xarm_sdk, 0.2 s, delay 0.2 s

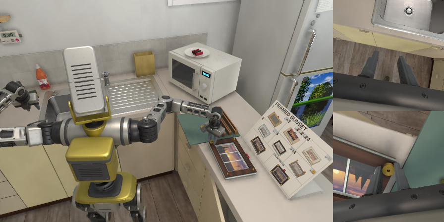R 258 -585 49, 0 0 -100, 71 70 0, 24. L 306 423 285, 47 13 -87, 26 -96 0, 40. Base. Camera -698 -303 1007, 80 -1 -60, -2 -100 -1
right.set_servo_cartesian([258.1, -584.5, 49.1, 179.9, 0.0, 134.6])
right.set_gripper_position(186)
left.set_servo_cartesian([306.0, 422.5, 285.2, -179.7, -29.5, 15.1])
left.set_gripper_position(308)
base.move(0.0, 0.0, 0.0)

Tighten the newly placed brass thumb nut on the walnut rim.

right.set_servo_cartesian([258.1, -584.5, 46.0, 179.9, 0.1, 98.6])
right.set_gripper_position(157)
base.move(-0.3, 0.0, 0.0)
